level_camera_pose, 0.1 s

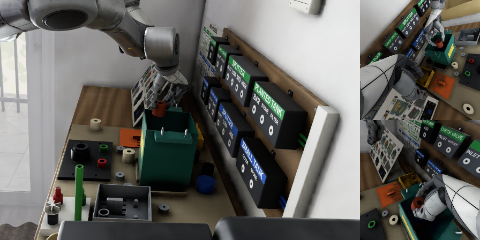R -2 391 981, -28 95 15, 73 11 67, 30, tips 15 27 134, 25 72 135, 7 74 136, -11 46 60. L -106 306 1207, -8 100 4, -89 -9 45, 42, tips 14 -22 134, 26 -80 135, 7 -80 136, -11 -43 71. Base. Camera 623, 6 40 91, 99 -14 0
R499598495472595515573511567030t500500500i500500500m500500500r500500500 L474577552492600504411491545042t500500500i500500500m500500500r500500500 B500500500

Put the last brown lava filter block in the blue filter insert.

R499598495472595515573511567014t499513497i499495499m500493498
